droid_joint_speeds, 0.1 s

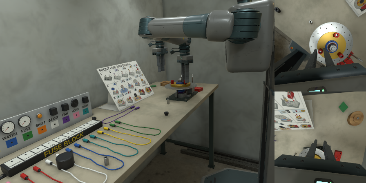R joints 101 53 -102 108 -85 85 77, 578 -309 184, 0 0 -100, -38 -92 0, 28. L joints 97 -10 -101 107 -87 77 -24, 373 -174 128, 0 1 -100, 64 -77 0, 28. Torso joints 708. Base. Camera 130 1095 394, 42 -88 -24, -91 -41 -9

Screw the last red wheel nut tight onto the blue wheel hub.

[0.00, 0.00, 0.00, 0.00, 0.00, 0.00, 0.00, 0.78, 0.02, -0.01, -0.02, -0.01, 0.02, -0.02, 2.01, 0.78, 0.000, 0.000, 0.000, 0.00]
